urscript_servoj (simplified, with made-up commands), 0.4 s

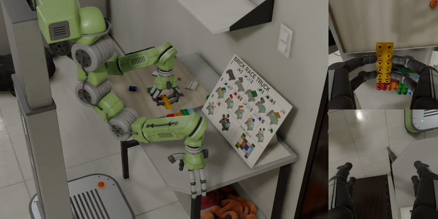R joints 55 -6 45 79 106 163 -31, 311 -530 101, 0 0 -100, 14 99 0, 126, tips 18 -74 147, 18 74 147, -18 74 147, -18 -74 147. L joints -36 -5 50 69 117 150 -32, 422 -51 91, 0 1 -100, 99 -11 0, 26, tips 19 22 130, 18 -19 130, -18 -19 130, -18 22 131. Torso joints 651. Base. Camera -323 -1700 1439, 32 72 -61, 91 -41 0
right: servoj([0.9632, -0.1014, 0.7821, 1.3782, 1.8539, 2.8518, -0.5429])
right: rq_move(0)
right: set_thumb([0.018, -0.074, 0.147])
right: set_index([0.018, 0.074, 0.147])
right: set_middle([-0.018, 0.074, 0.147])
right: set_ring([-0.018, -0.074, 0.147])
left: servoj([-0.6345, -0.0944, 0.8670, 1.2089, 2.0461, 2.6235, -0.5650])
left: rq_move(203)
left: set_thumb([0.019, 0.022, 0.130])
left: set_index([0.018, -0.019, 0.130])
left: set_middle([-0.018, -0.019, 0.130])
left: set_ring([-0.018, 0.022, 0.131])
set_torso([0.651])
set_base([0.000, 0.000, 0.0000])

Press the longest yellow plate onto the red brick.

right: servoj([0.9627, -0.1058, 0.7879, 1.3771, 1.8518, 2.8554, -0.5448])
left: servoj([-0.7694, 0.0972, 0.7224, 1.1350, 2.1279, 2.5438, -0.3911])
left: rq_move(233)
left: set_thumb([0.019, 0.019, 0.129])
left: set_index([0.018, -0.013, 0.127])
left: set_middle([-0.018, -0.012, 0.127])
left: set_ring([-0.018, 0.013, 0.127])
set_base([0.000, 0.000, 0.0002])
